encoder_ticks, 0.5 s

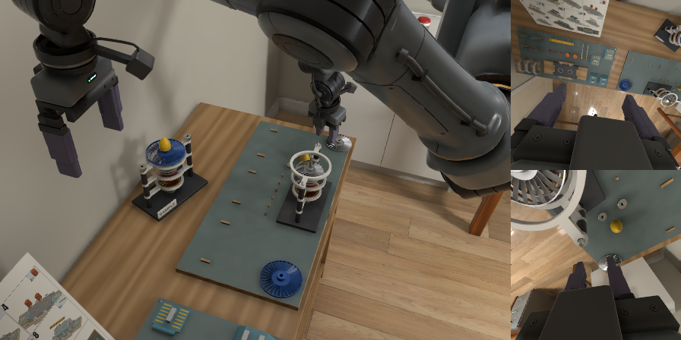R joints 88 47 -131 118 -69 -23 93, 315 -331 182, -5 -27 -96, 92 -38 6, 36. L joints 143 30 -145 75 -84 47 115, 541 374 625, 0 0 -100, 0 -100 0, 94. Torso joints 775. Base. Camera 180 779 1042, 22 -70 -68, -95 -32 3
3051,2580,559,3387,1267,1791,3111,36,3675,2391,399,2897,1094,2587,3355,94,775,0,0,2048

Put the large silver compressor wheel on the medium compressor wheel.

2958,2806,655,3331,1347,1786,3041,38,3675,2389,398,2895,1093,2588,3353,94,774,0,0,2048
